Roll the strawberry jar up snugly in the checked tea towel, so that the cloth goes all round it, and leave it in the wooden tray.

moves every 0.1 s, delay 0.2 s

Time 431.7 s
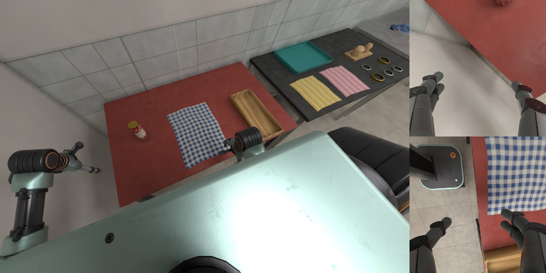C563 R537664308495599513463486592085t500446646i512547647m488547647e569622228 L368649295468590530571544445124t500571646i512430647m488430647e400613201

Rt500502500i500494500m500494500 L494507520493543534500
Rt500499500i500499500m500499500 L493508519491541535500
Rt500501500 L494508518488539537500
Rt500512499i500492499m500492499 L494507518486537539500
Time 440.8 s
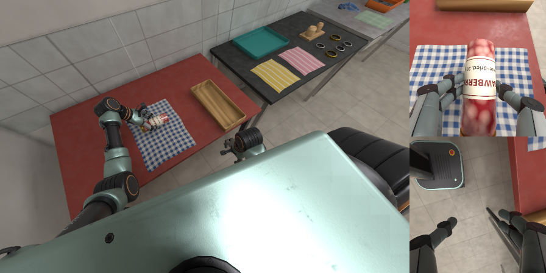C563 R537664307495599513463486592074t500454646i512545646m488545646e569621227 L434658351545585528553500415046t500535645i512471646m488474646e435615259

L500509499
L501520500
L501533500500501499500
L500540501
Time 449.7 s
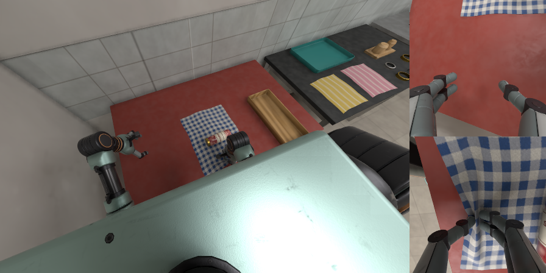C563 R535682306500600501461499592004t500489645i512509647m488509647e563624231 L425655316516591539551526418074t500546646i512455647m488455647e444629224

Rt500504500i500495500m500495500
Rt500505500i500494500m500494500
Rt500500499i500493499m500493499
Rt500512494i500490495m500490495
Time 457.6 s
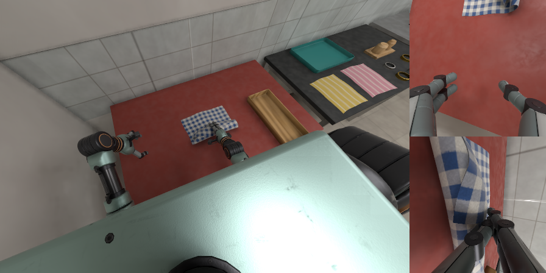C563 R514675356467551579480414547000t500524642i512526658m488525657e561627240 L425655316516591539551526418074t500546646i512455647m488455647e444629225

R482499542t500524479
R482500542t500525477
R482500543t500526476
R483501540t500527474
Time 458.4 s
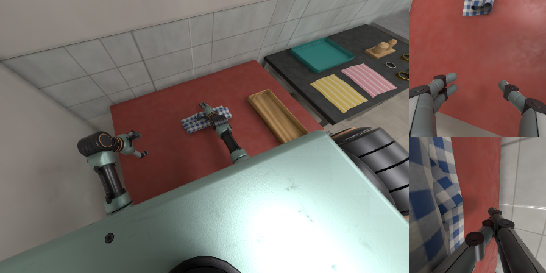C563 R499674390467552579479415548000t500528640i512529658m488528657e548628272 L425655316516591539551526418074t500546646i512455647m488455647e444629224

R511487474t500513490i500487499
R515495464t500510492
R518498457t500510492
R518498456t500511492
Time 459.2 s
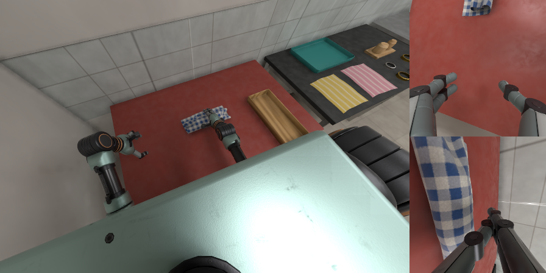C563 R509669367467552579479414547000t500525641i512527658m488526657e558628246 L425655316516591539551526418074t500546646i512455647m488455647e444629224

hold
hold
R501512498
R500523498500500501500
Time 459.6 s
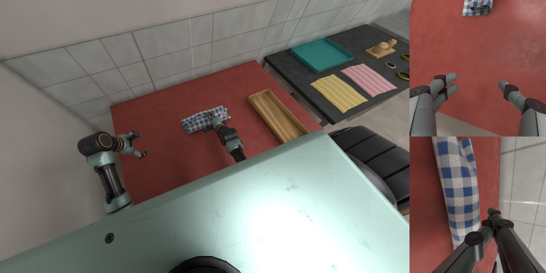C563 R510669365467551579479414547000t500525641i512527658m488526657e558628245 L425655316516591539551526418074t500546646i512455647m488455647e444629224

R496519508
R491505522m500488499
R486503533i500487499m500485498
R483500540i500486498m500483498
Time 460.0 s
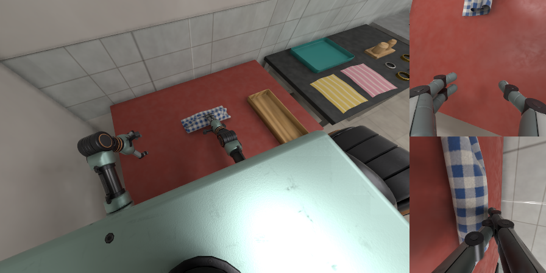C563 R509675367466550580481414546000t500526641i512528658m488527658e558628248 L425655316516591539551526418074t500546646i512455647m488455647e444629225

R482498543t500513490i500489499m500485498
R483498542t500515489i500491499m500489499
R482499542t500517487i500490499
R482500543t500519485m500489499
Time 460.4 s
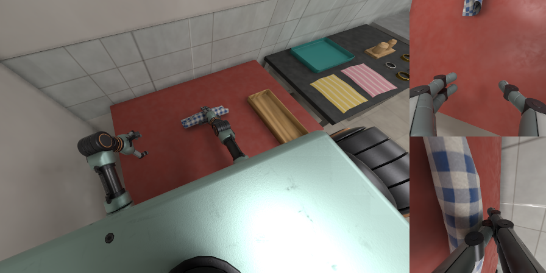C563 R502675384466551579480414547000t500526641i512526658m488525658e550629268 L425655316516591539551526418074t500546646i512455647m488455647e444629224

R482501543t500519484m500489499
R483501542t500521482
R484499538t500522481
R488497530t500523479
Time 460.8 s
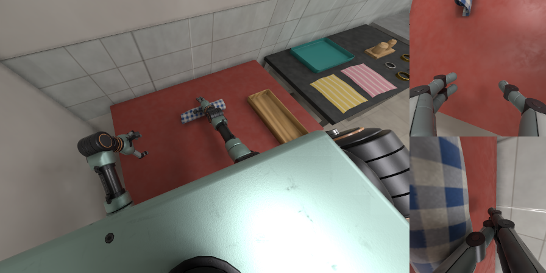C563 R494675402466551579480414547000t500527640i512528658m488528658e542623288 L425655316516591539551526418074t500546646i512455647m488455647e444629224

R495489513t500524477
R501480498499500500500t500526475
R506480485491500496500t500517486
R508483479483500493500t500512491
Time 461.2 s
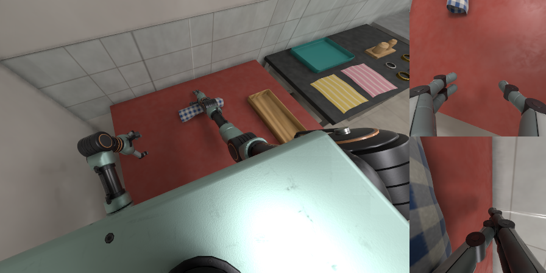C563 R490672412467552579480414548000t500528639i512528658m488529658e540619294 L425655316516591539551526418074t500546646i512455647m488455647e444629223

R510485476477500490500t500510492
R511486473473500488500t500510493
R512485473471500487500
R512485472470500487500t500512491
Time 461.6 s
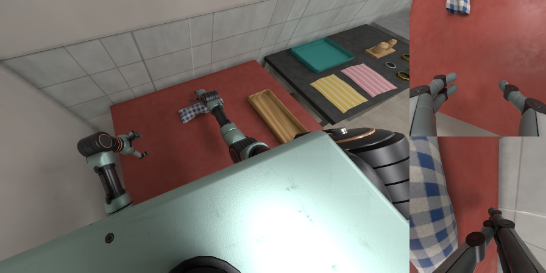C563 R494666403473573563471432568000t500526640i512527658m488527658e539620294 L425655316516591539551526418074t500546646i512455647m488455647e444629224

R511485473472500488500t500511492
R510487476475500490500t500512491i500490499
R506491485484500494500i500489499m500490499
R503495494493500497500
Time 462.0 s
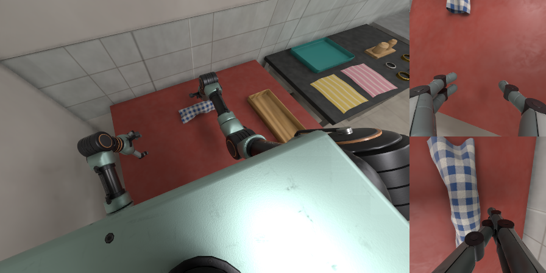C563 R499661391488595529463468587000t500526641i512527658m488527658e536614302 L425655316516591539551526418074t500546646i512455647m488455647e444629224

Rm500489499
Rt500512491m500490499
hold
Rm500489499
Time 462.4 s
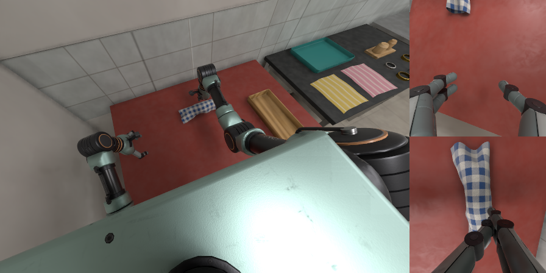C563 R500660389492598519462479590000t500526641i512526658m488526658e535612304 L425655316516591539551526418074t500546646i512455647m488455647e444629224

Rm500490499
R499499499
Rm500489499
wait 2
Rt500506496i500489499m500488499
Rt500483508i500503500m500503500
Rt500451515i500526497m500521498
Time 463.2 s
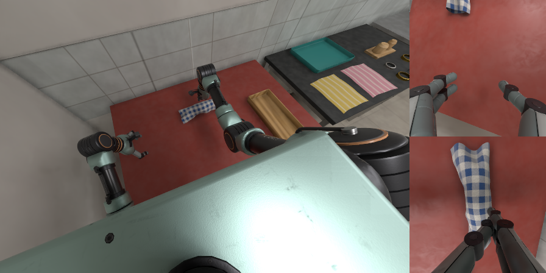C563 R499660389492598519462479590000t500525641i512526658m488526658e535612304 L425655316516591539551526418074t500546646i512455647m488455647e444629224

Rt500420510i500540493m500543491
Rt500418501i500543490m500546489
Rm500533490
Rt500470491i500517493
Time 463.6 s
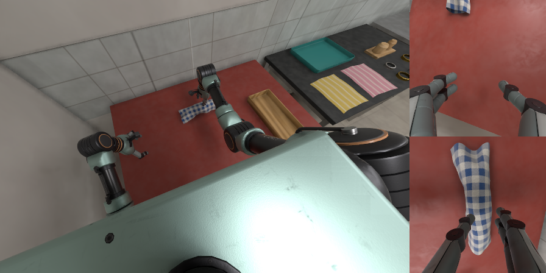C563 R499660389492598519462479590083t500458655i512557653m488558653e535612304 L425655316516591539551526418074t500546646i512455647m488455647e444629224

Rt500485494
hold
R500502501t500503498i500494499m500493499
R499511504t500511499i500489500m500488500
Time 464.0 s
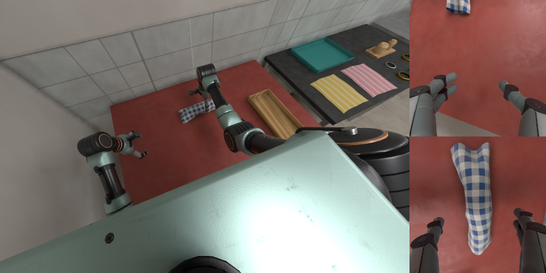C563 R499660389492598519462479590126t500427646i512573647m488574647e535612304 L425655316516591539551526418074t500546646i512455647m488455647e444629224

R498519507i500489500
R497524508t500510499i500489499m500490499
R497525508t500507500i500489500m500489500
R498523505t500506500i500489500m500489500
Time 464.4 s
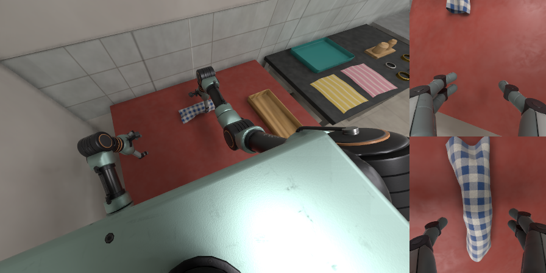C563 R499666391492598519462479590108t500437646i512562647m488562647e534611306 L425655316516591539551526418074t500546646i512455647m488455647e444629224

R499519503t500505500i500488500m500488500
R499513502t500506500i500488500m500489500
R499508501t500507500i500488500m500489500
R500505500t500508500i500488500m500488500
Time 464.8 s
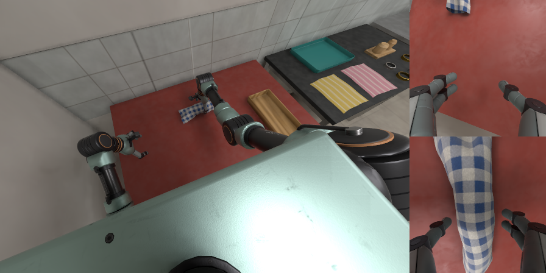C563 R498676394492598519462479590085t500445646i512547647m488547647e533607310 L425655316516591539551526418074t500546646i512455647m488455647e444629223

R500503500t500509500i500488500m500488500
R500502500t500509500i500488500m500488500
Rt500509500i500489500m500488500
Rt500509500i500495500m500495500
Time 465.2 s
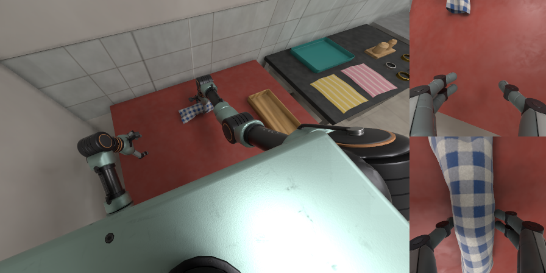C563 R497678394492598519462479590065t500454646i512535647m488536647e533606310 L425655316516591539551526418074t500546646i512455647m488455647e444629223

Rt500512500i500494500m500494500
Rt500511499i500491498m500492498
Rt500522496i500482495m500482495
Rt500533491i500473491m500473491
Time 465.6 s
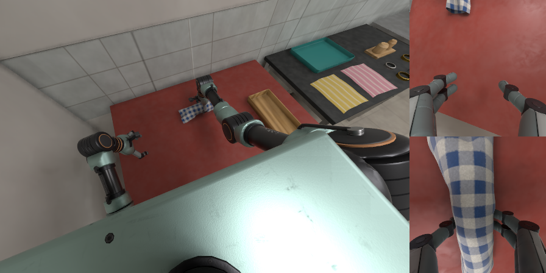C563 R497678394492598519462479590057t500458646i512532648m488532648e533606311 L425655316516591539551526418074t500546646i512455647m488455647e444629224

R500498499
R500496499
R501490498
R502481496
R507473492500498499500
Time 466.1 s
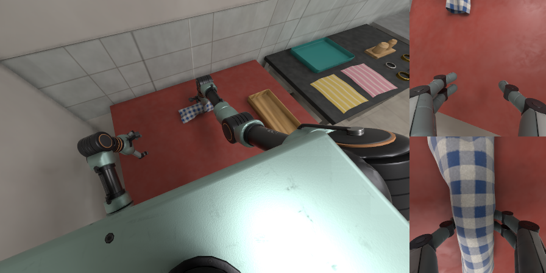C563 R497678394492598519462479590055t500458646i512531647m488531647e533607310 L425655316516591539551526418074t500546646i512455647m488455647e444629223

R515469488500494499500
R528469487499488498500
R542474487499481497500
R552481487498476497500
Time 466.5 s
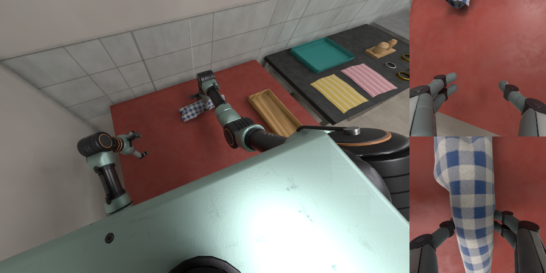C563 R502667391492598519456480588055t500458646i512531647m488531647e538612305 L425655316516591539551526418074t500546646i512455647m488455647e444629223

R557485487498473496500
R559487486498471496500
R559491483498471496500
R561495481498471496500
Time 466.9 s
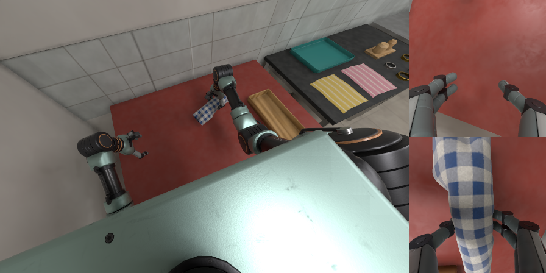C563 R523660385491599514428484567055t500458646i512531647m488531647e556616303 L425655316516591539551526418074t500546646i512455647m488455647e444629223

R562497480498471496500
R562497480498471496500
R562498480498471495500
R561498480498471496500
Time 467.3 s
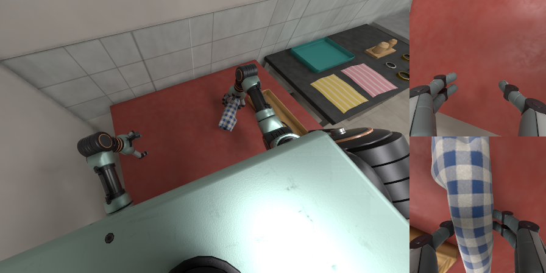C563 R548658378492599508406490532055t500459646i512531647m488531647e581614298 L425655316516591539551526418074t500546646i512455647m488455647e444629223

R561498479498470496500
R561497479498471496500
R558497480498473496500
R551497482499476496500
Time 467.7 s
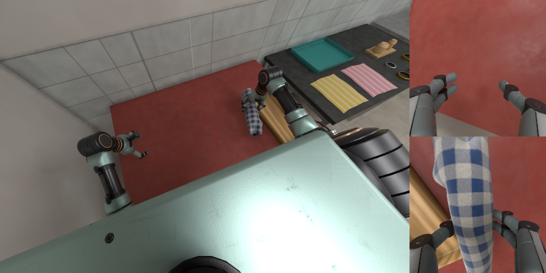C563 R574658369496600502401496490055t500459646i512530647m488531647e605603292 L425655316516591539551526418074t500546646i512455647m488455647e443629224

R535497487499482497500
R520497492499489498500
hold
R501498498
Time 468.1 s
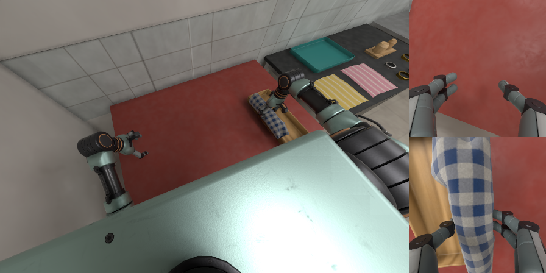C563 R592658363500600500408500461055t500459646i512530647m488531647e618589289 L425655316516591539551526418074t500546646i512455647m488455647e443629224

hold
hold
hold
hold
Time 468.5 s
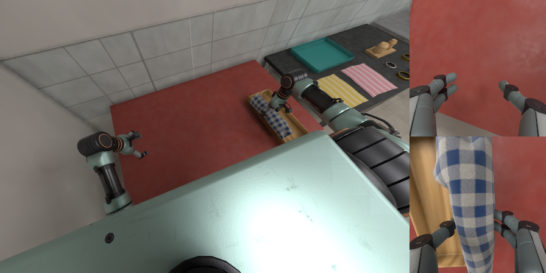C563 R593658363500600500409500459055t500459646i512530647m488531647e618589288 L425655316516591539551526418074t500546646i512455647m488455647e443629224

hold
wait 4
R507502502
R515506506
R524512512501500500500
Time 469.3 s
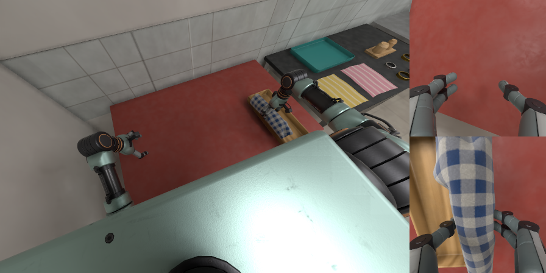C563 R593658363500600500409500459055t500459646i512531647m488531647e618589288 L425655316516591539551526418074t500546646i512455647m488455647e443629224

R530515516
R531518516
R528518513
R525519511
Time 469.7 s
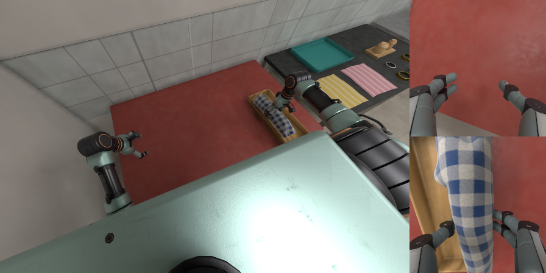C563 R604664369500600500409500459055t500459646i512530647m488531647e614593291 L425655316516591539551526418074t500546646i512455647m488455647e443629224

R522519509
R516516506
R512514504
R506508502
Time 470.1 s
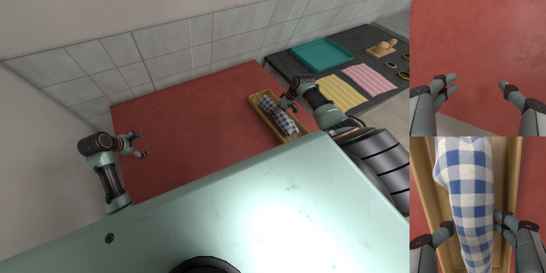C563 R614673374500600500409500459055t500459646i512530647m488531647e607597296 L425655316516591539551526418074t500546646i512455647m488455647e443629224

R502504500
hold
hold
hold
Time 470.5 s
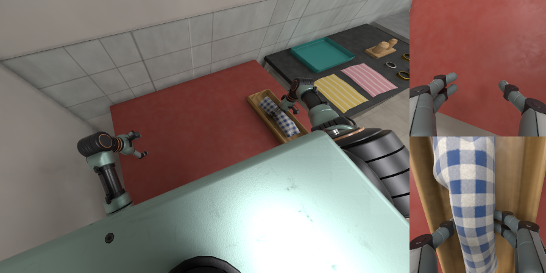C563 R617677375500600500409500459055t500459646i512530647m488530647e605598298 L425655316516591539551526418074t500546646i512455647m488455647e443629223

hold
R500498499t500525495i500483496m500483496
R500497499t500510499i500499499m500499499
R499496499t500499500i500511500m500511500
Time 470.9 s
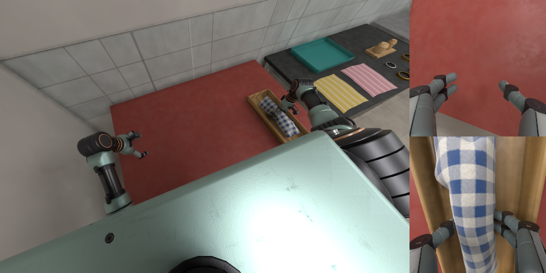C563 R617677375500600500409500459055t500458646i512530647m488530647e605598298 L425655316516591539551526418074t500546646i512455647m488455647e443629224

R499493499t500498500i500512500m500512500
R499487498t500496500i500511500m500511500
R500477498t500497500i500506500m500506500
R499468498t500499500i500501500m500501500
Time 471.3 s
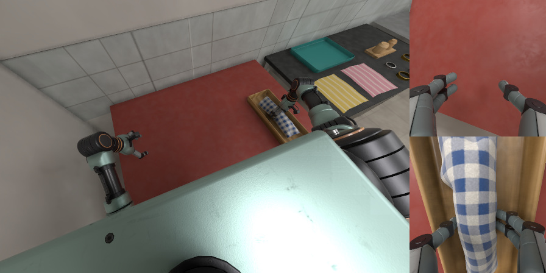C563 R617674375500600500409500459067t500457646i512542647m488542647e607597298 L425655316516591539551526418074t500546646i512455647m488455647e443629224

R492461500500499500500
R483458500
R472460501
R467466501
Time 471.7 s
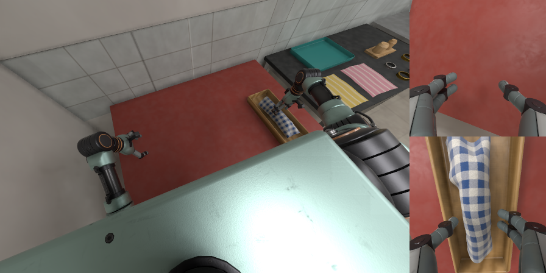C563 R615662375500600501409501458070t500456646i512543647m488543647e611592296 L425655316516591539551526418074t500546646i512455647m488455647e443629224

R471474502
R481483501
R491492500
hold
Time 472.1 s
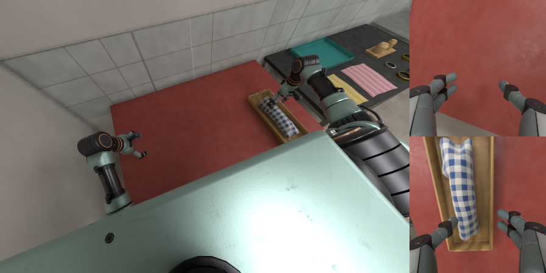C563 R603649376501600500409501458070t500456646i512543647m488543647e613590297 L425655316516591539551526418074t500546646i512455647m488455647e444629224

hold
hold
R499498498
hold
hold
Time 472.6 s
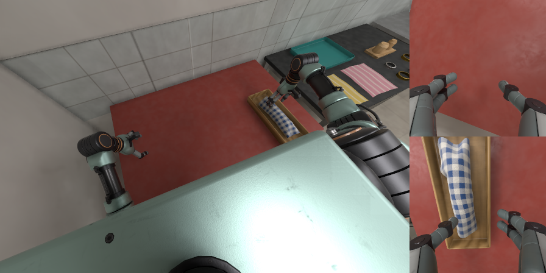C563 R602649377500600500409500458070t500456646i512543647m488543647e613590297 L425655316516591539551526418074t500546646i512455647m488455647e443629224

hold
hold
hold
hold
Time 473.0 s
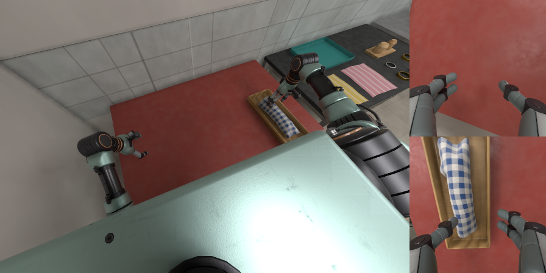C563 R602648376500600500409500458070t500456646i512543647m488543647e613590297 L425655316516591539551526418074t500546646i512455647m488455647e443629224

hold
hold
hold
hold
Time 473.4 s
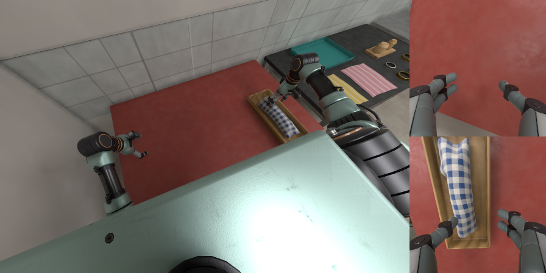C563 R602648376500600500409500458070t500456646i512543647m488543647e613590297 L425655316516591539551526418074t500546646i512455647m488455647e443629224

done
